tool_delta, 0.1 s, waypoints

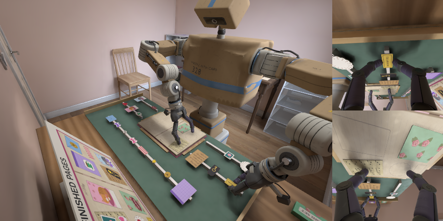R 101 479 559, 34 91 -26, 67 -4 74, 90, tips 0 -54 146, 0 53 147. L 243 488 316, -28 91 32, -75 -1 -66, 21, tips 0 19 146, 0 -19 146. Base. Camera 524, 1 52 85, 100 -2 0

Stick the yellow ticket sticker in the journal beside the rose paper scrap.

R499500498499500500497t500506500i500495500 L500500500500500501485t500499499i500502499 B501500499
